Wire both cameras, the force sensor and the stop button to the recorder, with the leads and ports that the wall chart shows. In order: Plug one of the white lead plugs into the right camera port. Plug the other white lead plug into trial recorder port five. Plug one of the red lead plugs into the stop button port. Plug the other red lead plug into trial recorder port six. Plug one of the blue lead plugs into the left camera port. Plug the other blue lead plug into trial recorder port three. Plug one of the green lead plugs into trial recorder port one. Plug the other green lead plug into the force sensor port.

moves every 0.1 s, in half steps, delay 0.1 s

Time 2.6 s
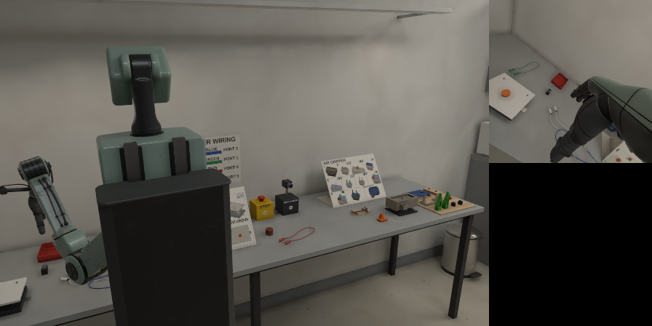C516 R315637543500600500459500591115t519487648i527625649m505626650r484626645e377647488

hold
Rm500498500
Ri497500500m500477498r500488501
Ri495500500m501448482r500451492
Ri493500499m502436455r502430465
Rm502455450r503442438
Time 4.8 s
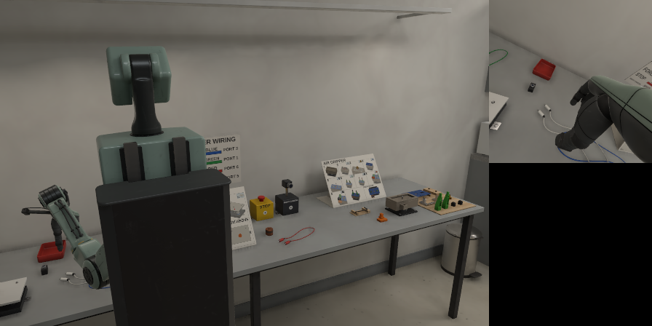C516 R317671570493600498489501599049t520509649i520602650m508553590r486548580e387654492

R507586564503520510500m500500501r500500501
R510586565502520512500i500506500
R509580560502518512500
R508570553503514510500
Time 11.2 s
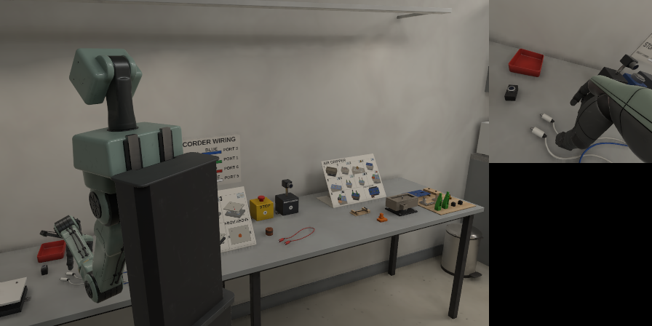C516 R314704589480598501509500600047t520510649i520602650m508553590r486548580e383669496

R563498531500510500500 B508500524
R563500531500510500500 B508500525
R560502531500510500500 B508500525
R560500531502510499500 B508500525
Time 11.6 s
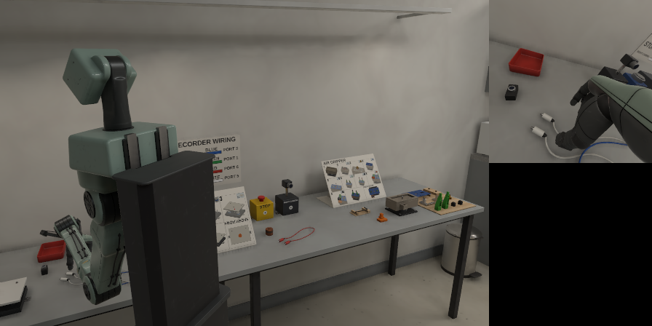C516 R313704589480598501509501600047t520510649i520602650m508553590r486548580e382671495

R564500532502510499500 B508500525
R564500532500510500500 B508500525
R563500531500510500500 B508500525
R563500531502510499500 B508500525
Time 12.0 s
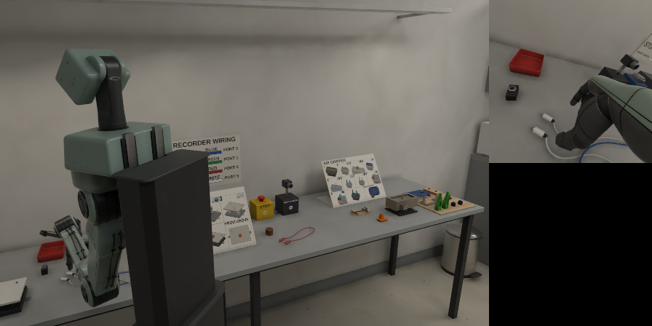C516 R313703589479598502509500600047t520510649i520602650m508553590r486548580e381672495

R564500532502510499500 B508500525
R564500532499510498500 B508500525
R563500531499510498500 B508500525
R562500534500510500500 B508500526
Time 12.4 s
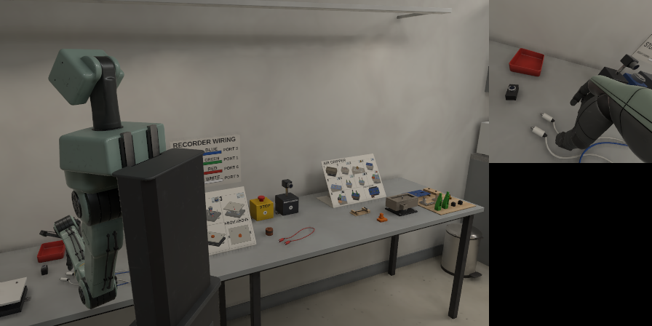C516 R313704589480598501509500600047t520510649i520602650m508553590r486548580e379673494

R564500532500510500500 B508500526
R564500532502510499500 B508500525
R564500532502510499500 B508500525
R564500532500510500500 B508500525
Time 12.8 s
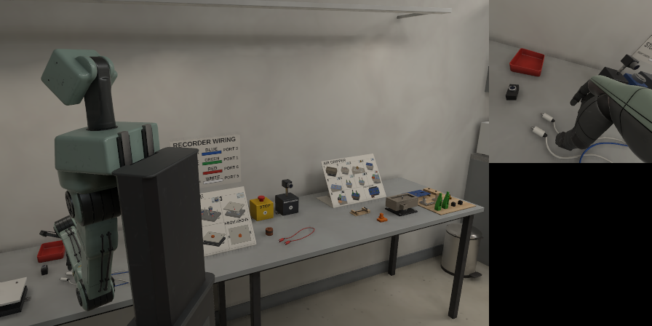C516 R313704589480598502508500600047t520510649i520602650m508553590r486548580e377674493

R564500532500510500500 B508500525
R564500532500510500500 B508500525
R561500532502510499500 B508500525
R563500531502510499500 B508500525
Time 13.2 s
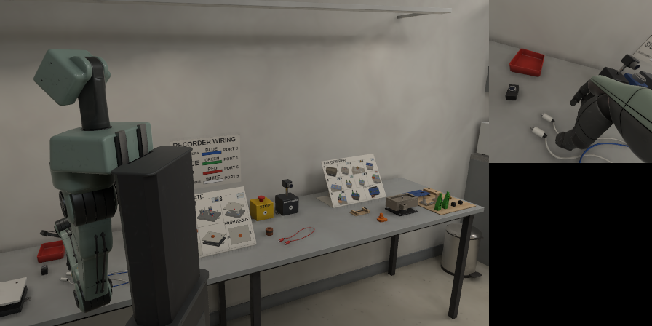C516 R314704589480598501508500600047t520510649i520602650m508553590r486548580e376675492

R563500531500510500500 B508500525
R562498534500510500500 B508500525
R562498534500510497500 B508500525
R563500531500510497500 B508500525
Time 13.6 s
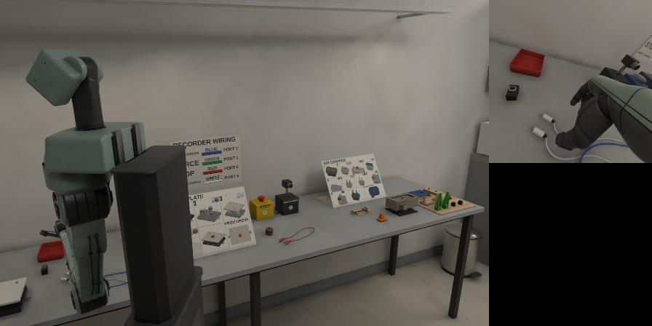C516 R313703589480598502508500600047t520510649i520602650m508553590r486548580e374675491

R563500531500510500500 B508500524
R561500532500510500500 B508500524
R561500532500510500500 B507500524
R560500531502510499500 B507500524
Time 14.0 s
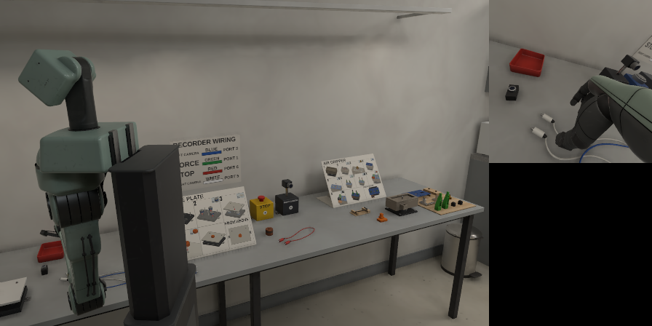C516 R313704590480598501508500600047t520510649i520602650m508553590r486548580e371676490

R561500529502510499500 B507500523
R560500531500510500500 B508500523
R558500532500510500500 B508500523
R557500530500510500500 B507500522
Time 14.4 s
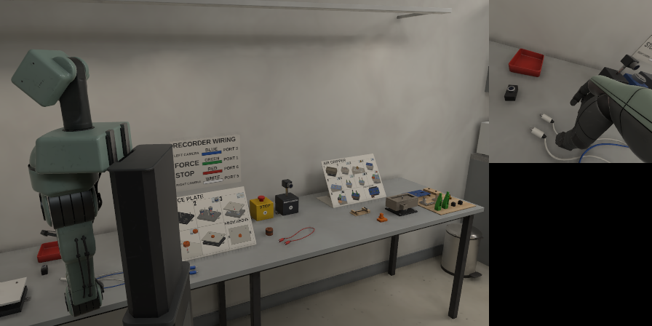C516 R314704590480598501508500600047t520510649i520602650m508553590r486548580e369676489

R557500528502510499500 B507500522
R557500528502510499500 B507500522
R554500527500508500500 B507500522
R554500527499508498500 B507500521
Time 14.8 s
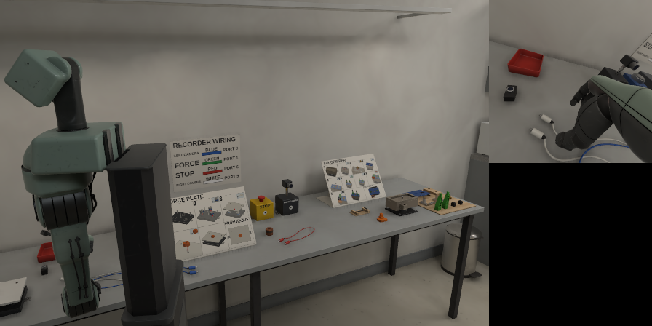C516 R314704590480598502509500600047t520510649i520602650m508553590r486548580e367676487

R556500529500510497500 B507500521
R554500527502510499500 B506500521
R552498527500508500500 B506500520
R552498527500508500500 B506500519
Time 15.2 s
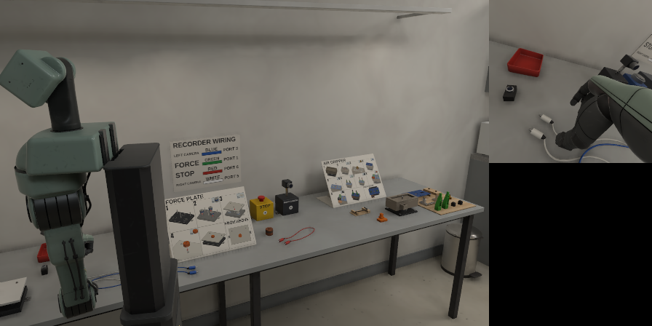C516 R314704590480598502509500600047t520510649i520602650m508553590r486548580e365676487

R552500527500508500500 B506500519
R549502524500508500500 B506500519
R548500523502508499500 B506500519
R548500523502508499500 B506500519
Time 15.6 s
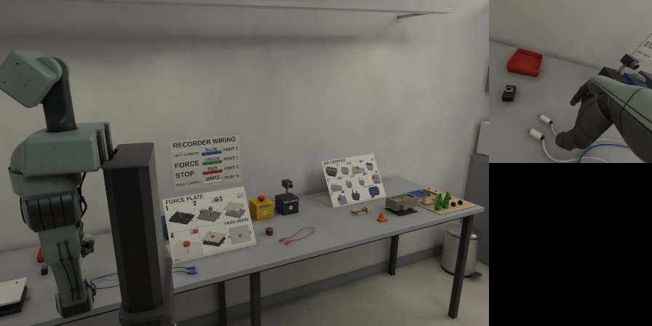C516 R314704591480598501509500600047t520510649i520602650m508553590r486548580e364676486

R546500524500508500500 B506500518
R546498524500508500500 B506500517
R546498524500508500500 B506500517
R542500522500506500500 B505500516
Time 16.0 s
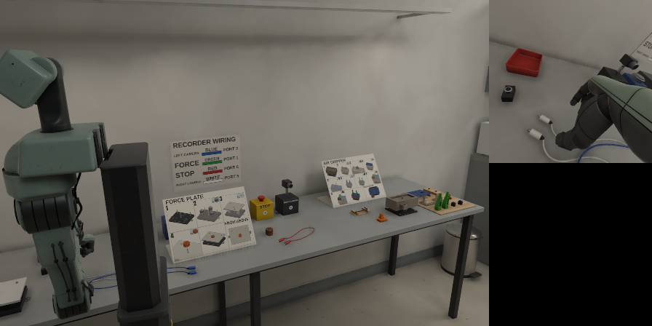C516 R315704591480598502510500600047t520510649i520602650m508553590r486548580e362676485

R542500522502506499500 B505500516
R542500522502508499500 B505500515
R538500520500506500500 B505500515
R537500519500506500500 B504500514
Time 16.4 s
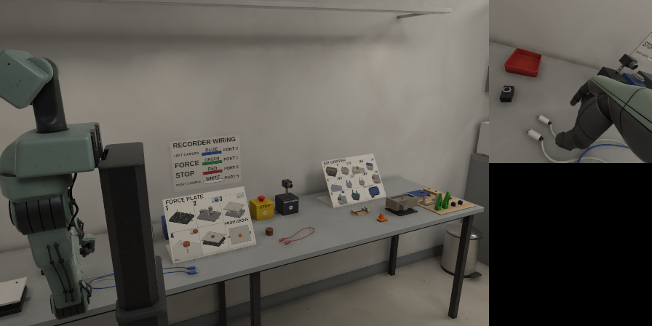C516 R315704591480598502510500600047t520510649i520602650m508553590r486548580e361675485

R537498519500506500500 B504500514
R538498517500506500500 B504500513
R535500517500506500500 B504500513
R533500517502506499500 B504500512
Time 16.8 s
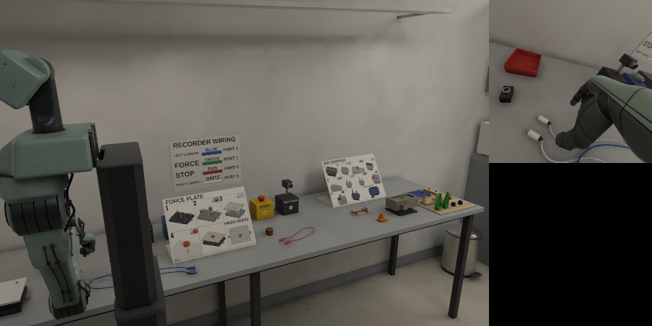C516 R316704592480598502510500600047t520510649i520602650m508553590r486548580e360675484

R531500515502506499500 B504500512
R533500514499506498500 B504500511
R530500514499504498500 B504500511
R527500514500504500500 B503500510
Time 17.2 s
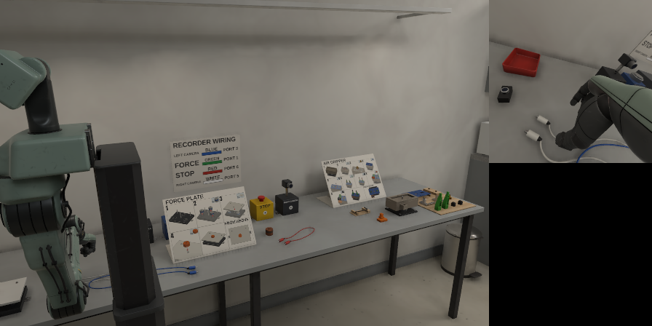C516 R316703592480598502511500599047t520510649i520602650m508553590r486548580e359675484

R526500512500504500500 B503500509
R526500512500504500500 B503500509
R524500513500504500500 B503500509
R520500512500504500500 B502500508
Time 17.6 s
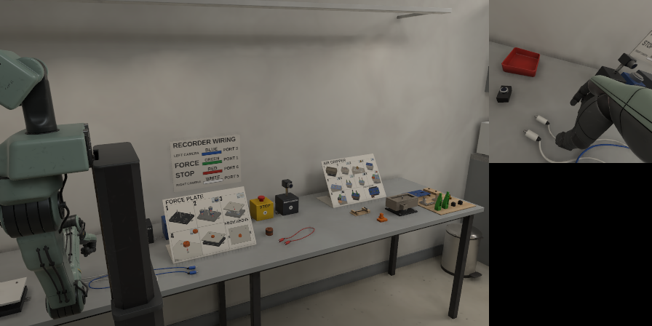C516 R316704592480598502511501599047t520510649i520602650m508553590r486548580e358674484

R519498510502504499500 B502500507
R522498510 B502500506
R521500509500504500500 B502500505
R516500507 B502500505
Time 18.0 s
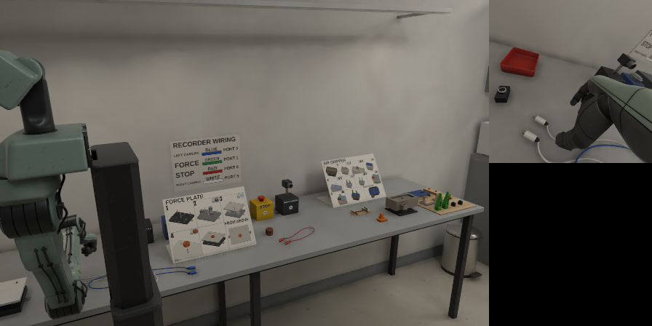C516 R317704592480598502511500599047t520510649i520602650m508553590r486548580e358674484

R512500505500502500500 B502500505
R511500507 B501500504
R511500507500502500500 B501500503
R512498505 B501500503
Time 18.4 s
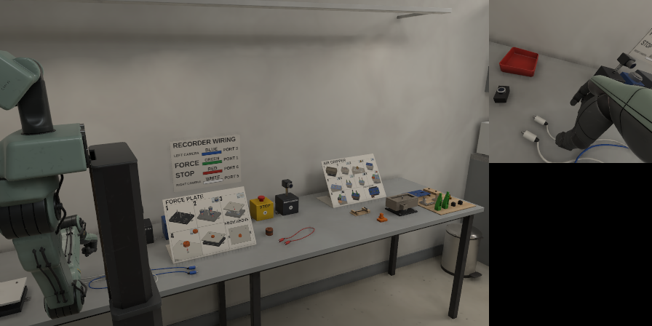C516 R317704593480598502511500599047t520510649i520602650m508553590r486548580e357674483

R508498504
R504500502500502500500 B500500502
R505500503
R505500503
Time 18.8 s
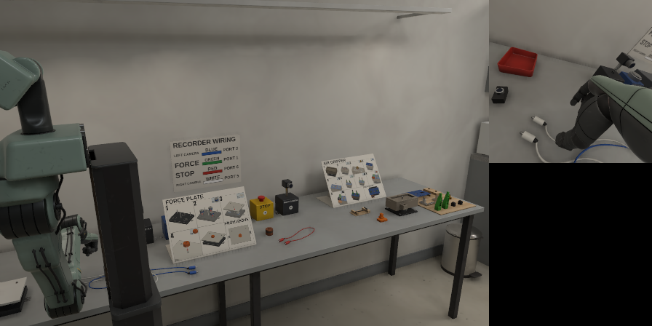C516 R318704593480598502512500599047t520510649i520602650m508553590r486548580e357674484

R505500503
R503500500
hold
hold
hold
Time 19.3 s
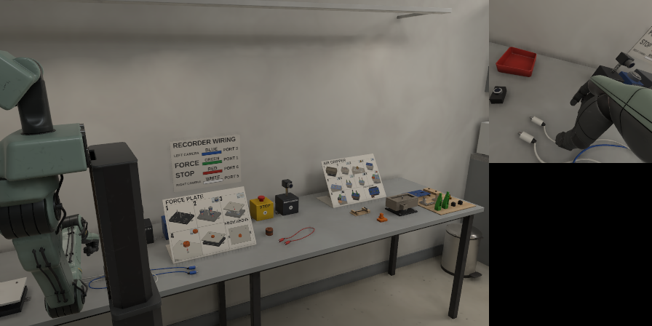C516 R319704593480598502512500599047t520510649i520602650m508553590r486548580e358674484

R493506501
R483512504
R468522509
R458530512
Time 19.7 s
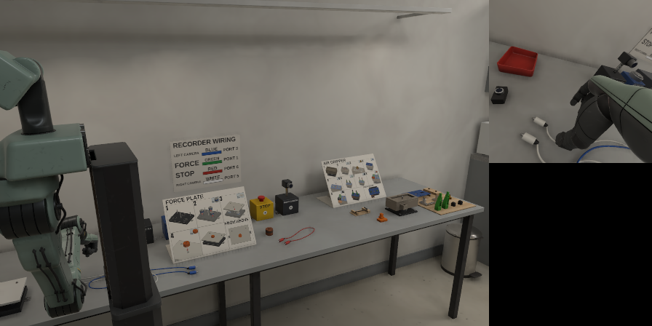C516 R316705594480598502512500599047t520510649i520602650m508553590r486548580e357673484

R455538515
R456538513
R470532507
R484524503503502500500
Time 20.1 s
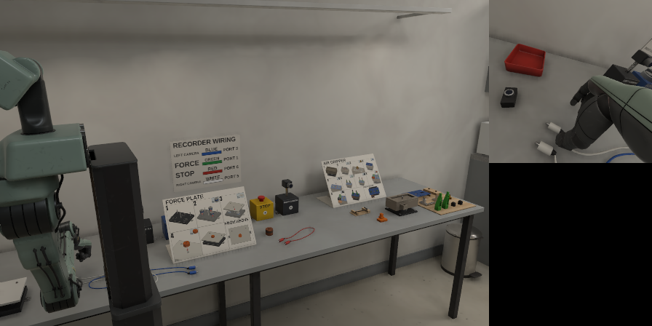C516 R307714597480598501512501599047t520510649i520602650m508553590r486548580e353671487

R493514501
R497508500
R500504500
hold
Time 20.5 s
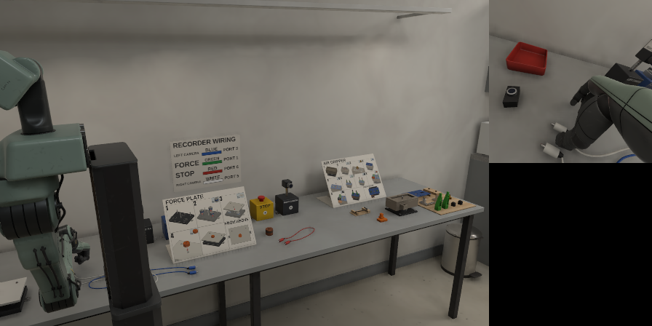C516 R305717597480598503513500599047t520510649i520602650m508553590r486548580e352671487

hold
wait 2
R503504500
R501506502
R500506500
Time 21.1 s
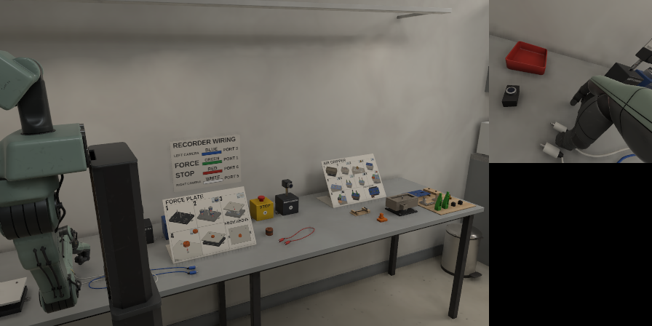C516 R305718597480598503513500599047t520510649i520602650m508553590r486548580e352671487

R500506500500498500500
R500506500
R500506500
R500506500
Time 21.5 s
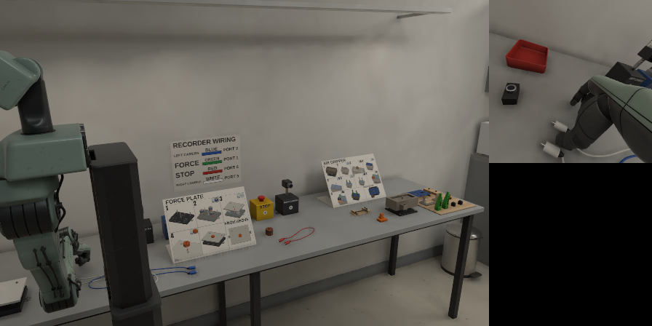C516 R305719597480598502512500599047t520510649i520602650m508553590r486548580e352671487

R500506497
R500508497
R499512498t499501500
R500500500
hold
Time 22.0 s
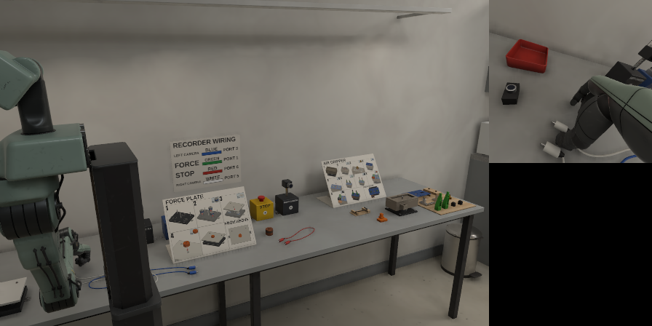C516 R305719597480598502512500599047t520510649i520602650m508553590r486548580e352671487

hold
hold
hold
hold
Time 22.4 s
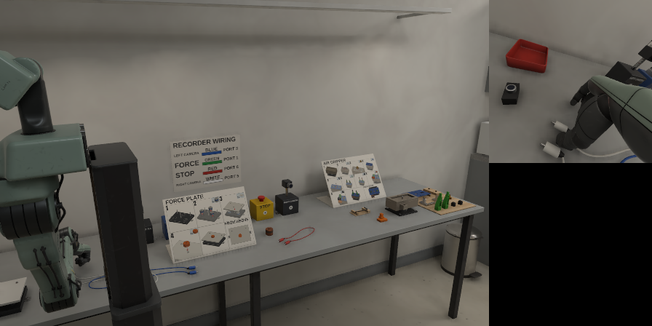C516 R305719597480598502512500599047t519511649i520602650m508553590r486548580e352671487

R499500493
R498500488t501499500
R497498481
R496498477
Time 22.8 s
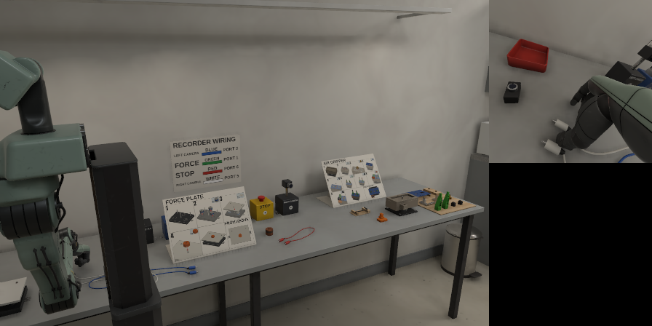C516 R305719596480598502512500599047t519511649i520602650m508553590r486548580e352672486

R496498477500502500500
R496498477
R497500481
R498500488
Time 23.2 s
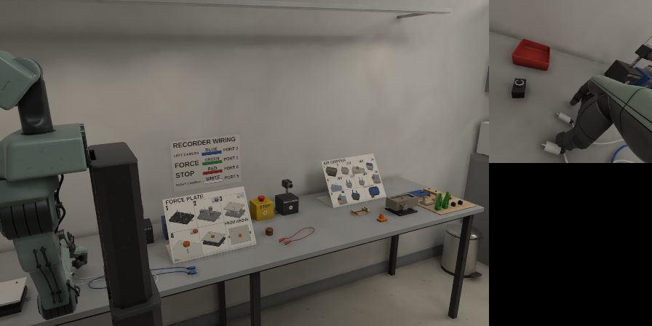C516 R304719591480598503513500599047t520511649i520602650m508553590r486548580e353674482

R498498494
hold
hold
hold
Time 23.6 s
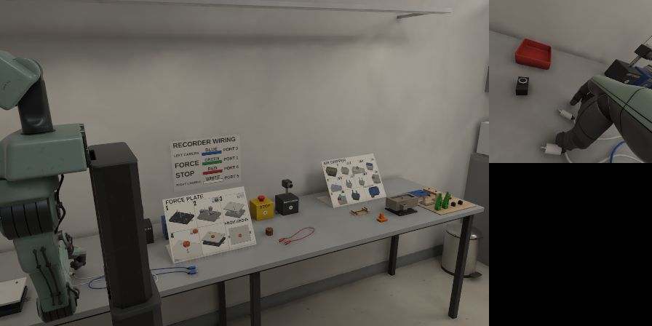C516 R304719589480598503513500599047t520511649i520602650m508553590r486548580e353674481

hold
hold
R501500502t500502497i500497496
R503500503t500505491i500496493
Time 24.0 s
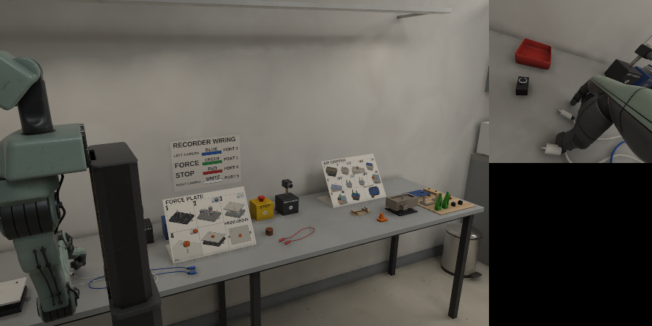C516 R304719590480598503513500599047t520511649i520602650m508553590r486548580e353674481

R502500506i500496492
R502502506i500496492
R501506504t501504493i501496492
R501510504t501506490i501496492
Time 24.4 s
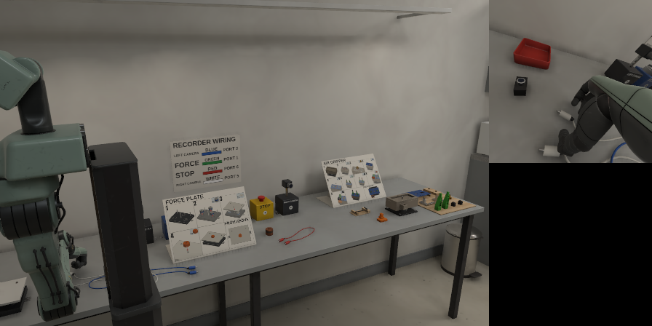C516 R304719591480598502513500599038t520516640i520595639m508553590r486548580e353674481

R500514503t501506490i501496492
R500516500t501505494i501496495
R500516500t501504498i501495498
R500516500i501496500
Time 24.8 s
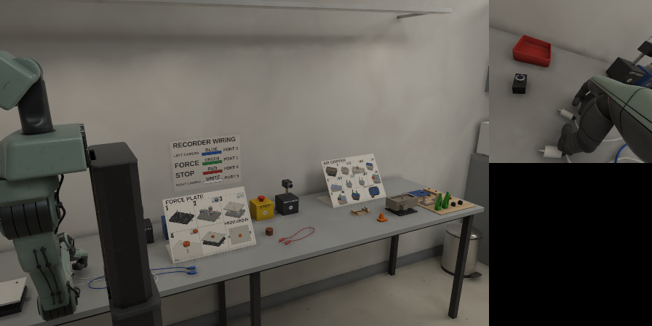C516 R304722591480598502513500599028t522524629i522589630m508553590r486548580e353674482

R502514499i500495500
R502512499t500501500i501495500
Rt500503500i501495500
R499504498t500504500i501495500
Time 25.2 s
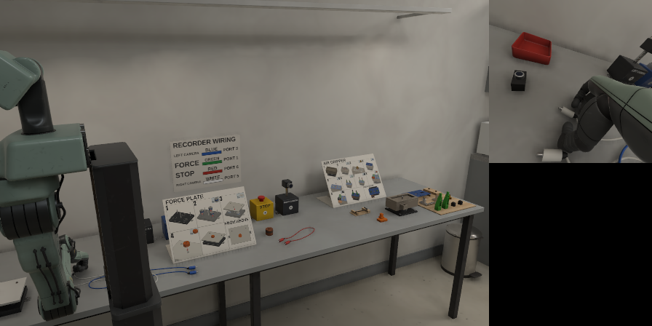C516 R305725591480598502513500599022t522526629i523583630m508553590r486548580e353674482

Rt500504500i500495500
Rt500504500i500495500
Rt500504500i500495500
Rt500504500i501495500
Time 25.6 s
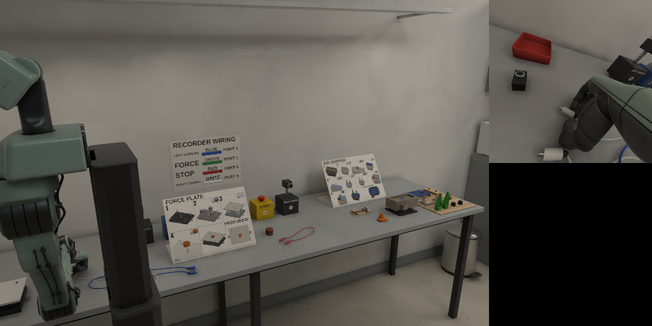C516 R305725591480598502513500599014t523531628i523577630m508553590r486548580e353674481

Rt500504500i501495500
Rt499504500i500495500
Rt499504500i500496500
Rt499504500i500496500
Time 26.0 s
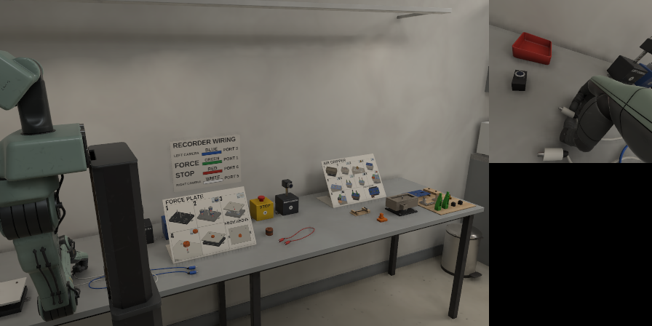C516 R304725591480598503513500599006t523536628i524571630m508553590r486548580e353674481

Rt500504501i501496501
Ri500496501
Rt501500500i500499499m500500499
Rt501503498i501496497m500500497r500500497
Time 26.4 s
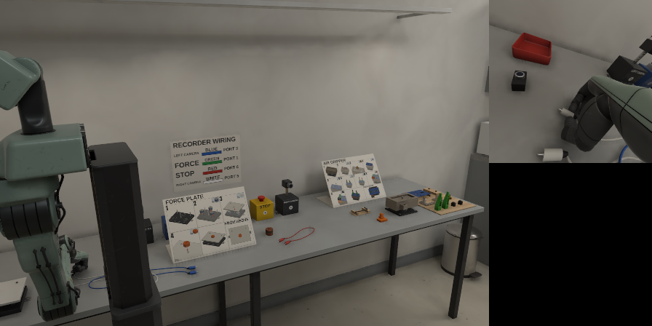C516 R305724591480598503513500599002t522539629i524568632m508553590r486548580e353674481

Rt501507496i502493495m500499496r500500496
Rm500500496
Rt500509497i501492496m500500496r500500496
Rm500500496
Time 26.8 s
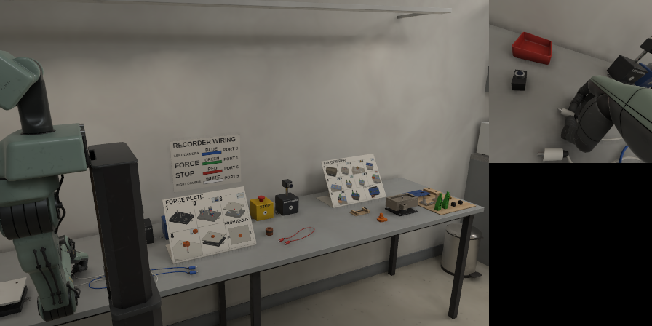C516 R305725591480598503513500599001t522540627i525567630m508552585r487548576e353674481

Rt501508498i501492497m500500496r500500497
Rm500500496r500501497
hold
R500498500m500500496r500501497
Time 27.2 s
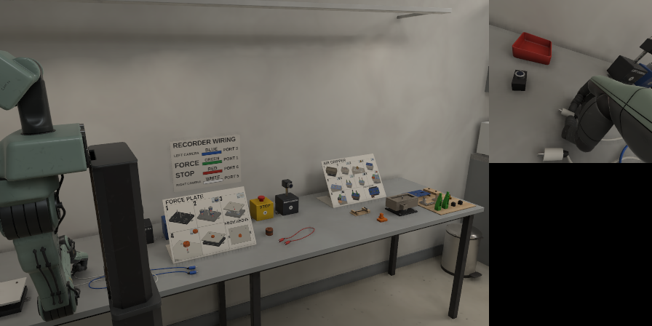C516 R305725591480598503513500599000t522540628i525567630m508553580r486549572e353674481

R500490500
R502474499t501506497i501493496m500501497r500501497
R506456495506500500500t501504499i501496498
R515434490513504503500t501503499m500501499r500502498
